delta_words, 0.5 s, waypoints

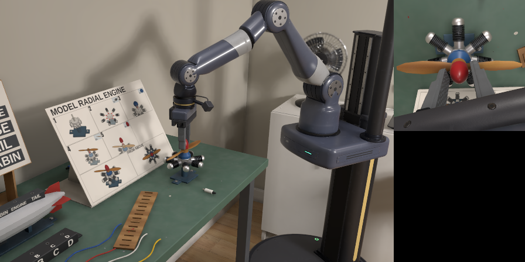R -31 504 1235, 0 100 0, -28 0 -96, 34. Base. Camera 625, 1 35 94, 100 -2 0

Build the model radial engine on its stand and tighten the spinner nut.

R right 0 ccw 30 close 17 B500500500
